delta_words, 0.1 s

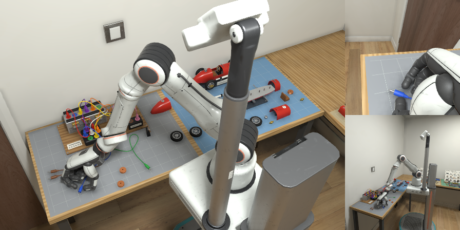R -374 1271 799, -6 93 -37, -98 0 17, 9, tips 25 45 155, 25 89 156, 9 61 105, -14 57 94, -30 55 84. Base. Camera 1269, -1 73 69, 100 1 0

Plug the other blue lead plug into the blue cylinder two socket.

R down 1 tipaway 0 close 2t499502500i500497500m500500500r500500500l501500500 B500500500
